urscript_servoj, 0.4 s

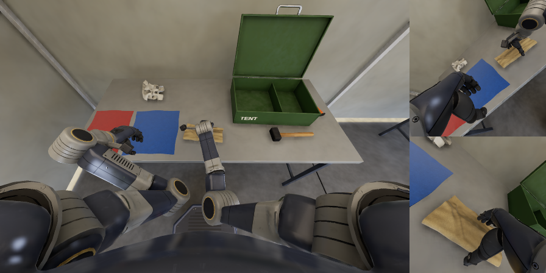R joints -62 38 59 64 -44 -50 22, 562 9 41, 1 0 -100, 100 -9 1, 94, tips 14 -8 124, 21 101 125, 4 102 125, -13 101 122, -28 101 104. L joints -37 29 77 131 1 -113 -52, 373 280 233, 1 0 -100, -99 15 -1, 43, tips 15 -18 124, 21 -76 125, 4 -76 125, -13 -77 121, -28 -79 110. Torso joints 656. Base. Head 0 57. Camera 103 1 723, 54 0 -84, 0 -100 0
servoj([-1.0772, 0.6570, 1.0261, 1.1094, -0.7750, -0.8784, 0.3777]) # right
rq_move(5) # right
set_thumb([0.014, -0.008, 0.124]) # right
set_index([0.021, 0.101, 0.125]) # right
set_middle([0.004, 0.102, 0.125]) # right
set_ring([-0.013, 0.101, 0.122]) # right
set_little([-0.028, 0.101, 0.104]) # right
servoj([-0.6511, 0.5069, 1.3384, 2.2851, 0.0120, -1.9734, -0.9103]) # left
rq_move(140) # left
set_thumb([0.015, -0.018, 0.124]) # left
set_index([0.021, -0.076, 0.125]) # left
set_middle([0.004, -0.076, 0.125]) # left
set_ring([-0.013, -0.077, 0.121]) # left
set_little([-0.028, -0.079, 0.110]) # left
set_torso([0.656])
set_base([0.000, 0.000, 0.0000])
set_head([0.0000, 0.9960])

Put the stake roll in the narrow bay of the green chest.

servoj([-1.0638, 0.6452, 1.0242, 1.0612, -0.7867, -0.8342, 0.4081]) # right
set_thumb([0.015, -0.007, 0.124]) # right
set_little([-0.028, 0.100, 0.104]) # right
servoj([-0.6203, 0.5036, 1.3358, 2.2974, 0.0204, -2.0060, -0.9260]) # left
set_index([0.021, -0.075, 0.125]) # left
set_little([-0.027, -0.078, 0.110]) # left
set_head([0.0030, 0.9943])
